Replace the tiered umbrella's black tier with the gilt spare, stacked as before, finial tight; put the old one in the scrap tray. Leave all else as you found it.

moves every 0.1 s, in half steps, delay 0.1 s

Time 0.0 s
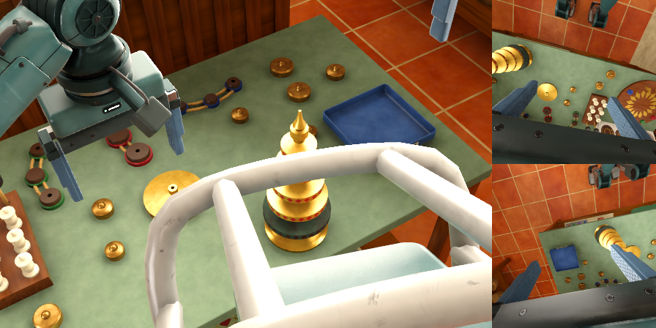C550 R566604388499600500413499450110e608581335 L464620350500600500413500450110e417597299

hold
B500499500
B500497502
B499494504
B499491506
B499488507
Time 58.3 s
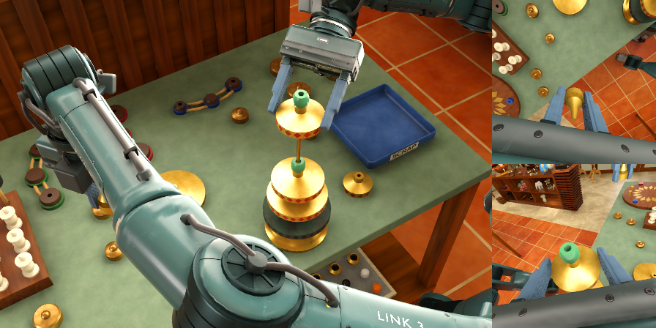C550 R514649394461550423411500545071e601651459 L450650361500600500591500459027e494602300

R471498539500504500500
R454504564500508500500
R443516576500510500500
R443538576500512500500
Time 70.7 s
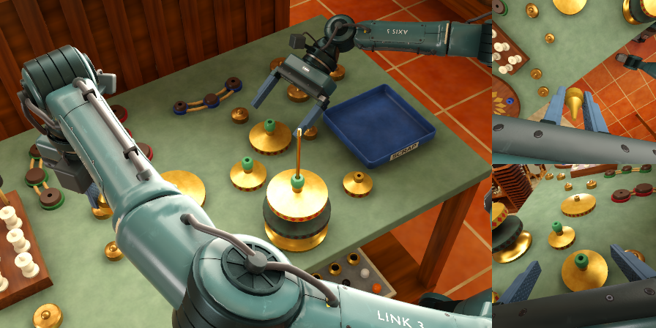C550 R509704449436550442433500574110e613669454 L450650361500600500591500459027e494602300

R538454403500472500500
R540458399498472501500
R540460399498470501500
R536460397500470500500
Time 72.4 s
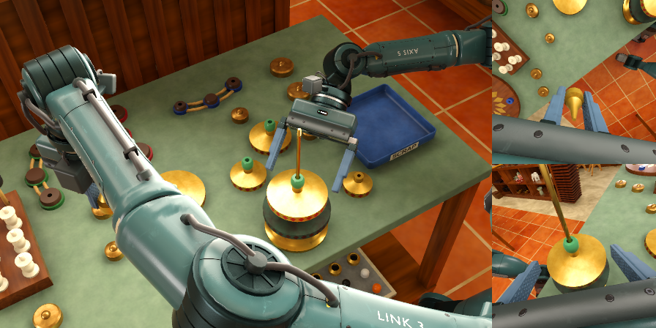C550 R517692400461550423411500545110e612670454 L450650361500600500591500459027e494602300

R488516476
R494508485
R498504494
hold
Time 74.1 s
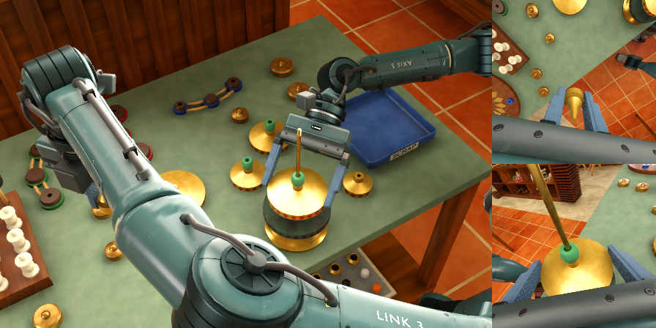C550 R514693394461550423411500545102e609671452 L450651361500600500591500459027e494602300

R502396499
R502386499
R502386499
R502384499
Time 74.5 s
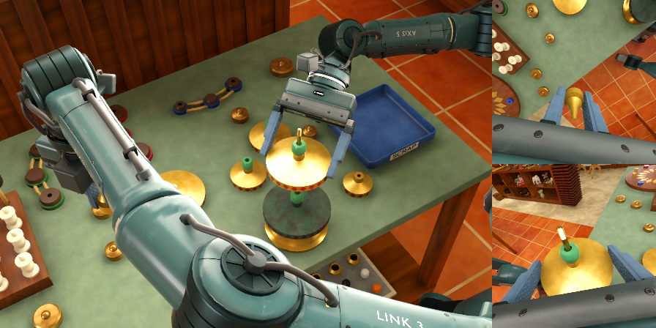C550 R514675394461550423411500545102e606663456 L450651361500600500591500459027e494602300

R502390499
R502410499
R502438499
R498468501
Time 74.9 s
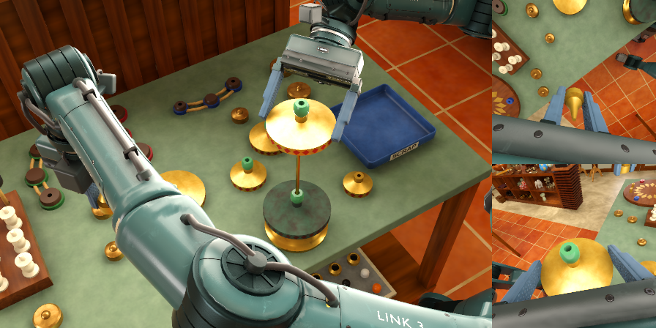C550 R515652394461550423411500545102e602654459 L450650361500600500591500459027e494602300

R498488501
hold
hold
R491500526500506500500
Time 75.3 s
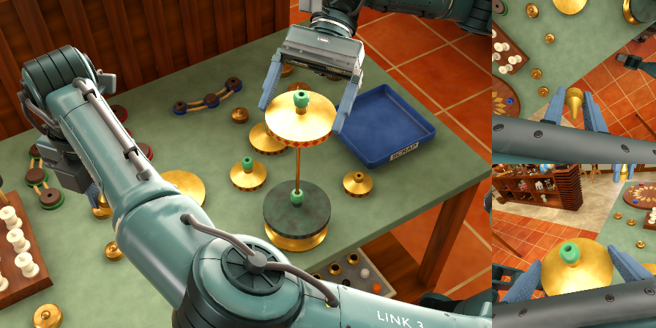C550 R514649394461550423411500545102e600652459 L450650361500600500591500459027e494602300

R480500553500514500500
R468500583500522500500
R457506600500530500500
R448522604500534500500
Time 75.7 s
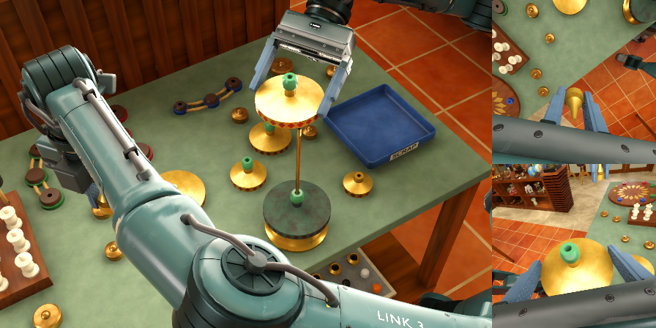C550 R510649406453550428416500555102e603652460 L450650361500600500591500459027e494602300

R442540596500534500500
R437560581500534500500
R434576566500534500500
R434586553501532502500
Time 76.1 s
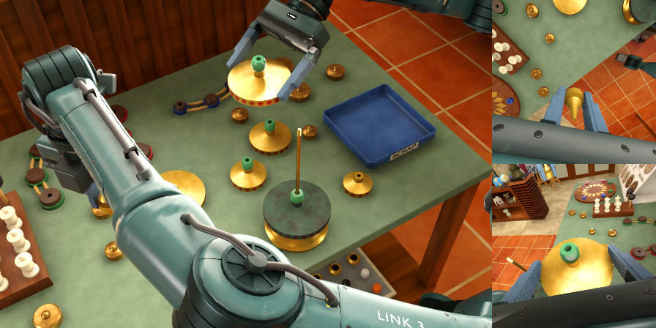C550 R498659425437550441432501573102e604653460 L450650361500600500591500459027e494602300

R434588546501532502500
R435590543500532500500
R435590543500532500500
R436590544500530500500
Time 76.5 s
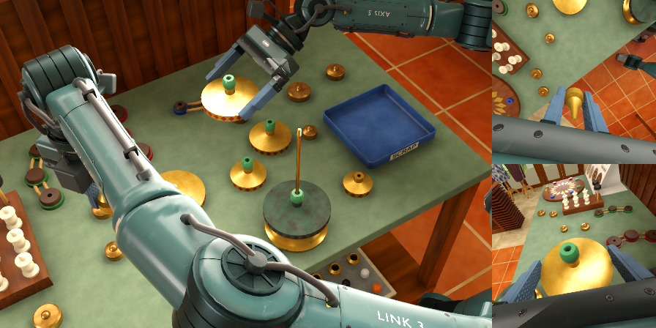C550 R484677436425550457450501587102e601659456 L450650361500600500591500459027e494602300

R436590544500530500500
R436592544501532502500
R439592542501530502500
R451598534500524500500
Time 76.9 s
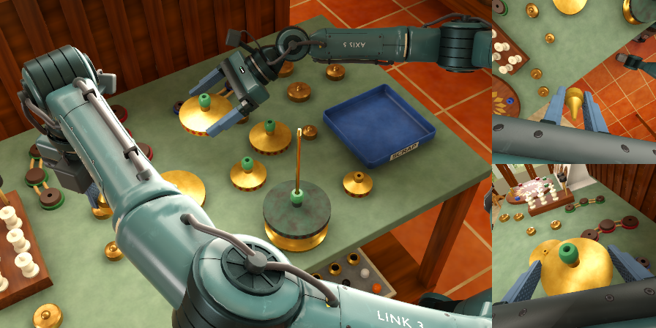C550 R471696446417550474471500596102e592665449 L450650361500600500591500459027e494602300

R464598522500518500500
R481584511
R494562502502504499500
R499538498
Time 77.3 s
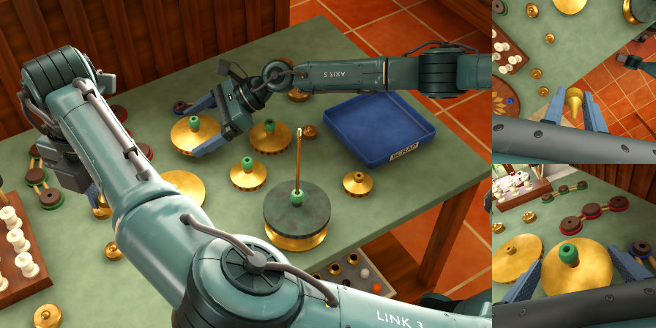C550 R465715451415550483481500598102e582671439 L450651361500600500591500459027e494602300

R499524498
R500512500
R501504497
hold
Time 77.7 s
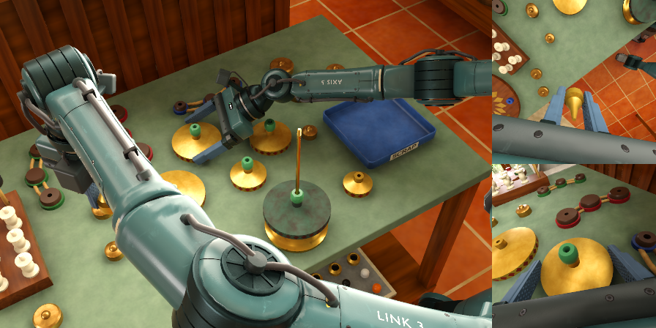C550 R465719451415550484481500598102e580672436 L450650361500600500591500459027e494602300

hold
R500502500498500501514
hold
hold
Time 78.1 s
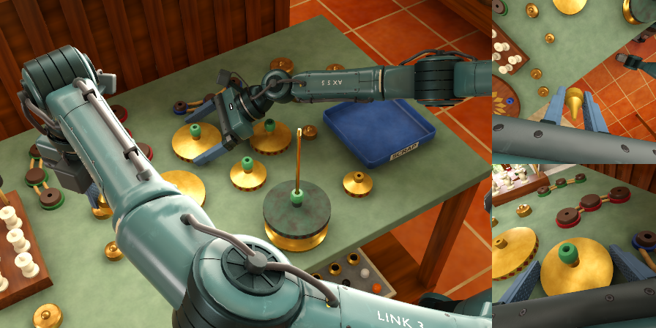C550 R465719451415550484481500598110e580672435 L450651361500600500591500459027e494602300

hold
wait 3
R506476501
R514454503
R527434503
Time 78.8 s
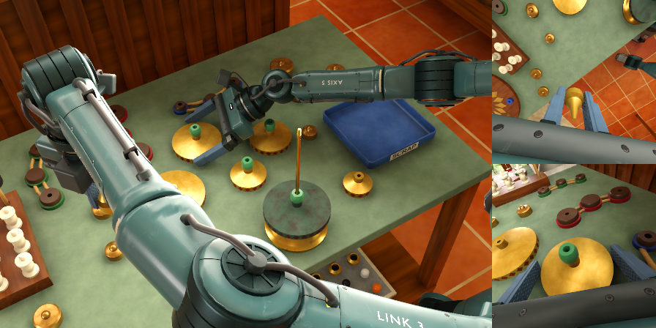C550 R465718450415550483481500598110e581672436 L450651361500600500591500459027e494602300

R537430497500498500460
R545442484500488500460
R553460471500476500460
R561474458500466500460
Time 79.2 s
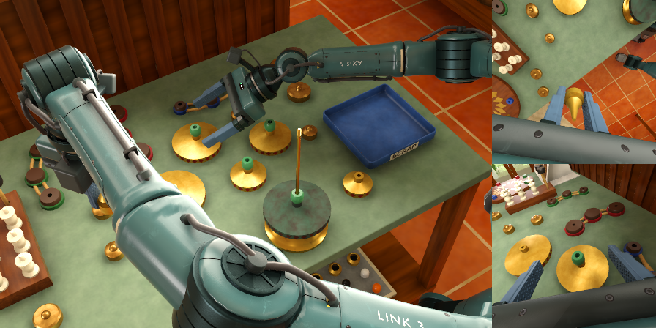C550 R472705449415550481478500598099e592669447 L450650361500600500591500459027e494602300

R570478449500462500460
R573480444500462500460
R576478445498462501467
R576478445498460501500
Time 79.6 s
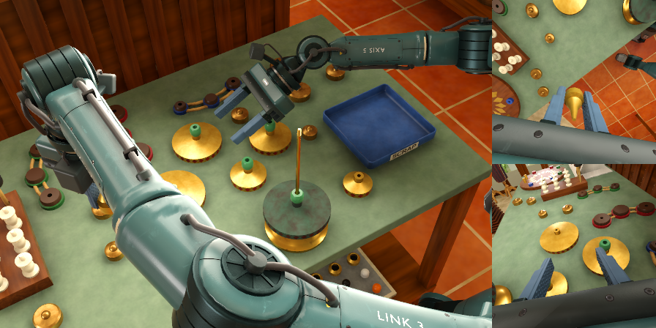C550 R486700439423550462455500589063e603669452 L450651361500600500591500459027e494602300

R578480444500460500500
R578478444500460500500
R579478445499460498500
R577478446497460499500
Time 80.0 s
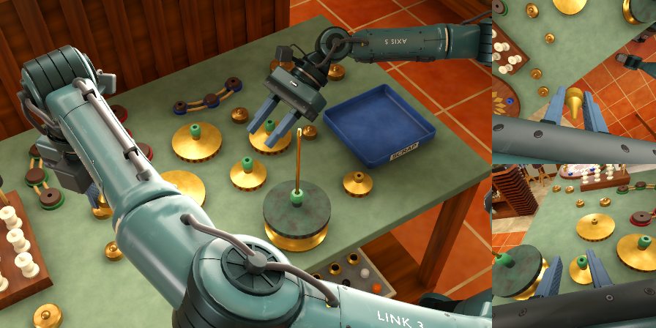C550 R500696429434551444435500576039e612668455 L450651361500600500591500459027e494602300

R576480448498462501500
R564484448498464501500
R547486453500468500500
R527492455500478500500
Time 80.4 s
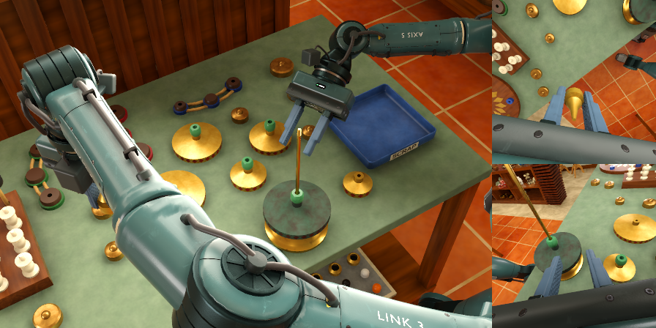C550 R517691416453550427416500554039e618666456 L450650361500600500591500459027e494602300

R510496454498488501500
R498500455
R489502459
R490502475
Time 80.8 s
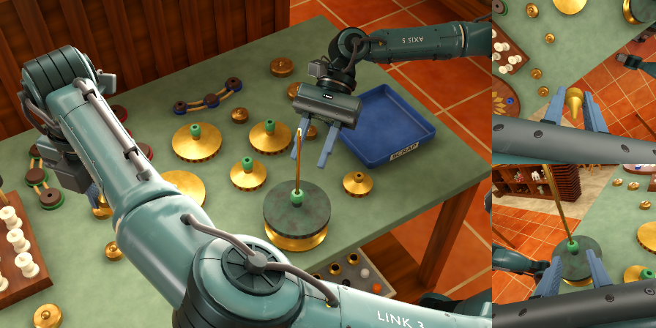C550 R520691408461550423411500545039e616667456 L450650361500600500591500459027e494602300

R496500491
hold
R500500500
R499502498
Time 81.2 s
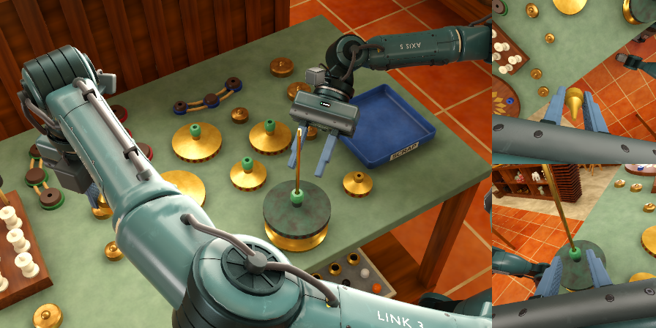C550 R519691403461550422411500545039e614668455 L450650361500600500591500459027e494602300

R495512489
R491522477
R488528469
R486526469
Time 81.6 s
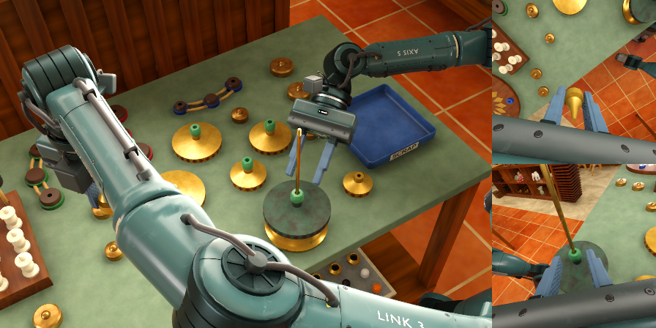C550 R517694400461550422410500545039e613670454 L450650361500600500591500459027e494602300

R487522470
R489516474
R493508486
hold
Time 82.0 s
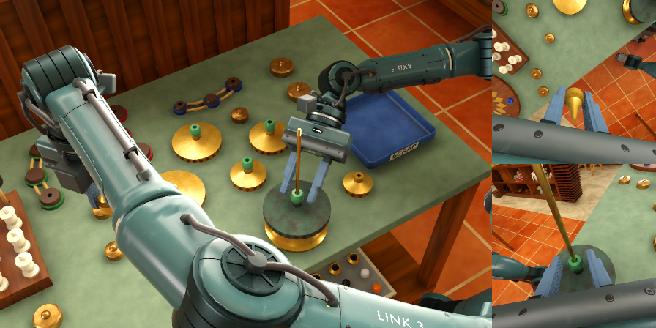C550 R514698395461550422410500545039e610673451 L450650361500600500591500459027e494602300

R500500500
R500500500500500500462
hold
hold
hold
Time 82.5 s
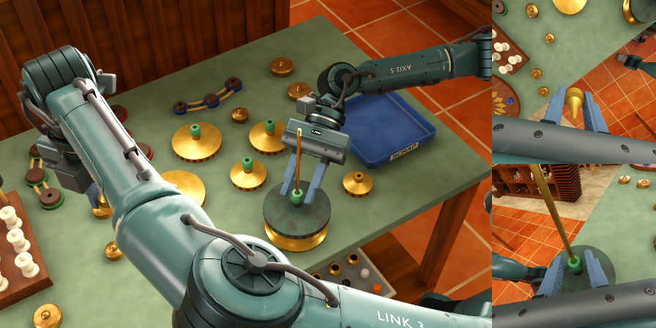C550 R514698395461550422411500545029e609673451 L450650361500600500591500459027e494602300

hold
hold
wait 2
R502480499
R502458499
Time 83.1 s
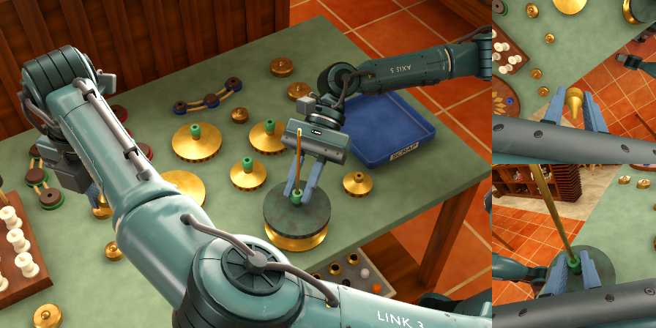C550 R514698395461550422411500545021e609673451 L450650361500600500591500459027e494602300

R500432500
R500414500
R503404501
R501402502
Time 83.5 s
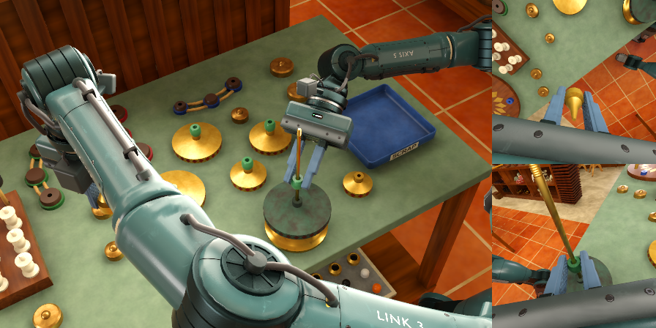C550 R514686394461550423411500545021e608668454 L450650361500600500591500459027e494602300

R500402500e481456518
R502400499
R502404499
R501410502
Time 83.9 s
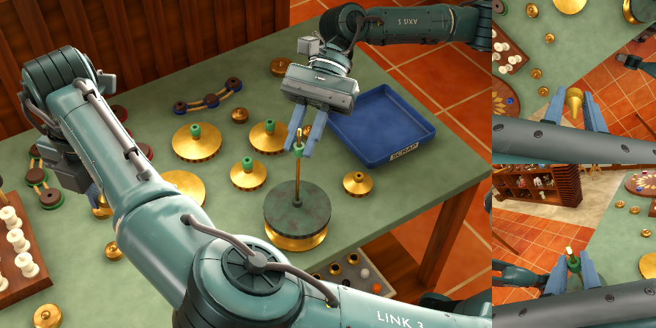C550 R514668394461550423411500545021e605659458 L450651361500600500591500460027e494602300

R501430502
R500450500
R500476500
hold
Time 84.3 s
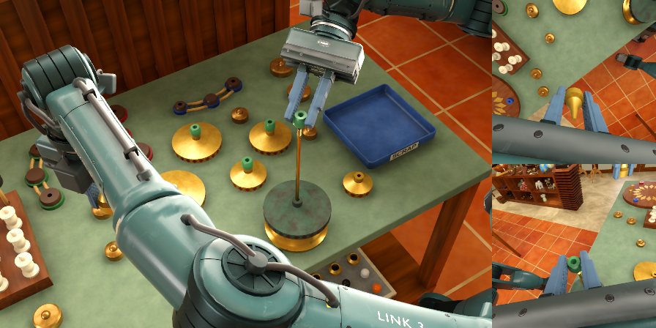C550 R515650394461550423411500545021e601653459 L450650361500600500591500459027e494602300

R500500500
hold
R501498502
R506496523
R510496546
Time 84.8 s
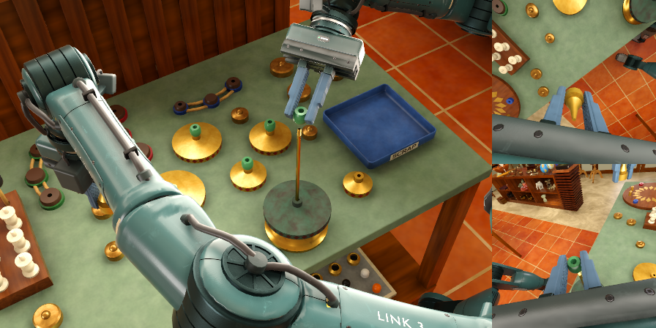C550 R515649395461550422410500545021e601653459 L450651361500600500591500459027e494602300

R515518567
R519548572
R517580559
R510600539
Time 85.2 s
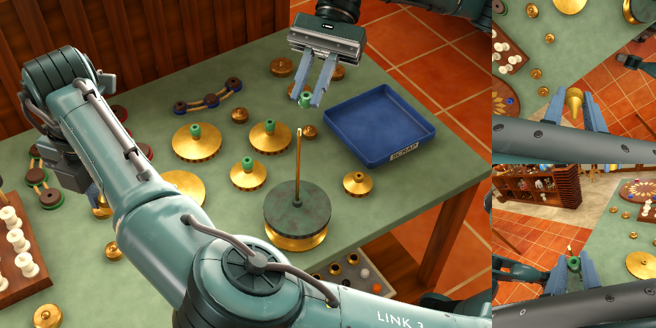C550 R518655408461550422411500545021e608654461 L450650361500600500591500459027e494602300

R507612527
R505614525502500499500
R506612523
R506612523
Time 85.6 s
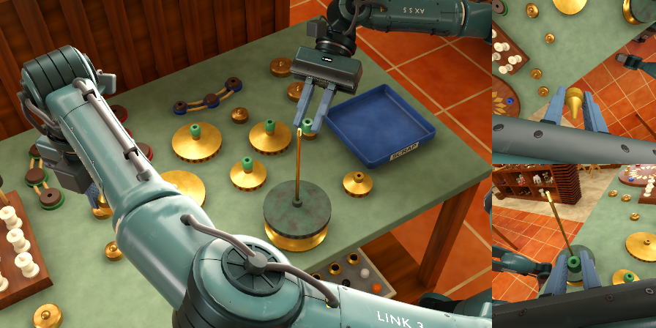C550 R520678414462550422410500544021e615661459 L450650361500600500591500459027e494602300

R506612523
R506612520
R506610515
R504606512
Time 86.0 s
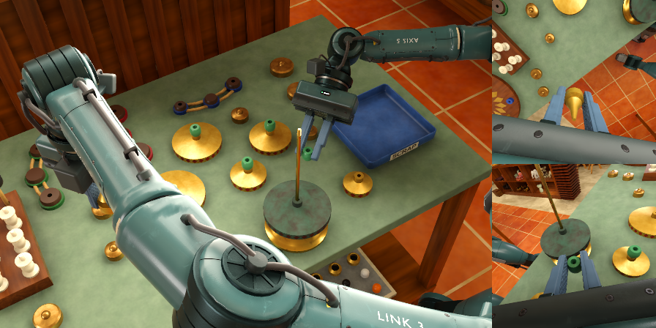C550 R521701419461550422410500544021e617669455 L450650361500600500591500459027e494602300

R502584506
R501558502
R500536500
R500524500
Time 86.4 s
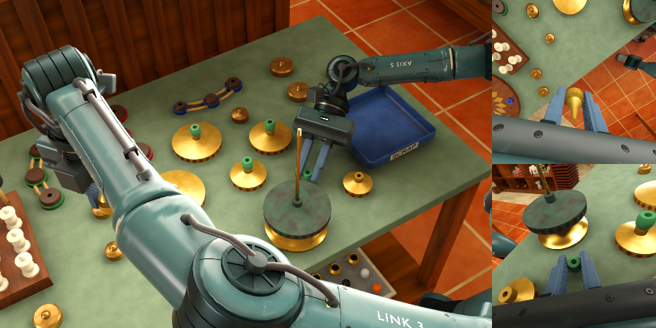C550 R521716420461550422410500544021e616675451 L450650361500600500591500459027e494602300

hold
R500504500
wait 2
R500504500502500499518
hold
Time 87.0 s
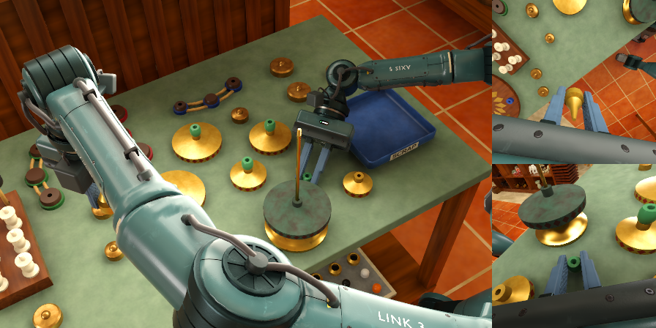C550 R521719420461550422410500545021e615676450 L450650361500600500591500459027e494602300

hold
hold
hold
hold
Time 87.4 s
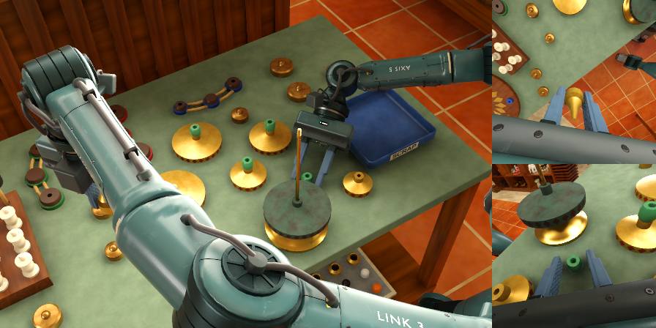C550 R521720420461550423410500545039e615676450 L450651361500600500591500459027e494602300

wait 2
R502480503
R504458509500500500496
R509432516
R511418512
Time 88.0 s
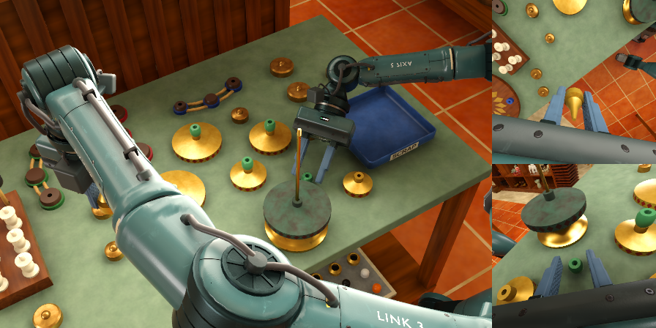C550 R522716421461550423411500545038e616675451 L450650361500600500591500459027e494602300

R509414484
R500424451e509474516
R489444428
R481464423498500501500
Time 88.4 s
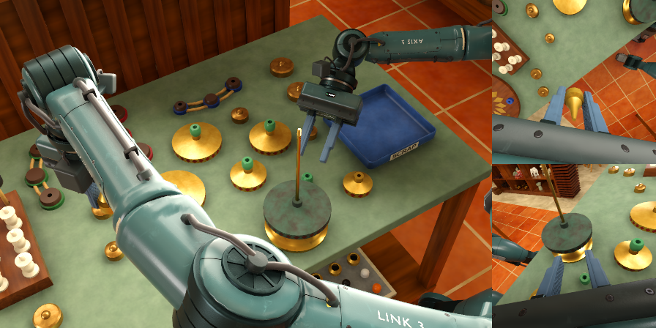C550 R523699418461551423411500545035e619669455 L450650361500600500591500459027e494602300

R479482434
R482496454
R490500478
hold
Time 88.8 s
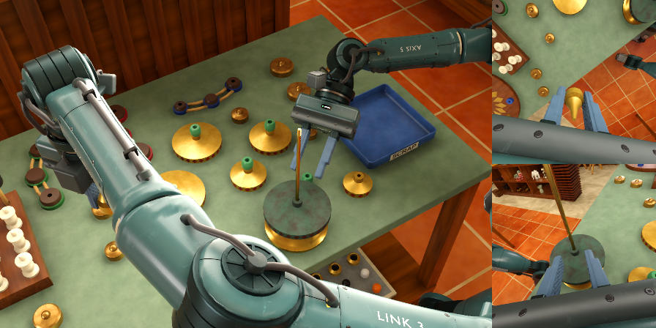C550 R519694405461550423410500545035e615669454 L450651361500600500591500459027e494602300

R500500500
hold
R499504498
R495512489
R492522479
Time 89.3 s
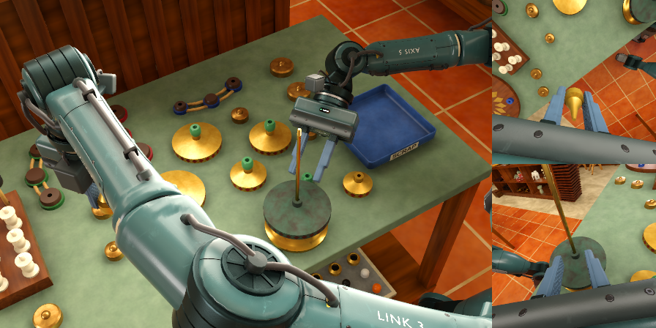C550 R518694403461550423411500545035e614670454 L450650361500600500591500459027e494602300

R488528469
R487526468
R487522470
R487516475
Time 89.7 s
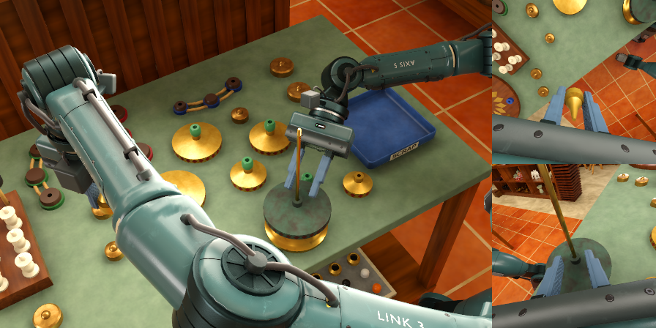C550 R516700398461550423410500544035e612673452 L450650361500600500591500460027e494602300

R493508486
R498504494
hold
R500500500500500500466
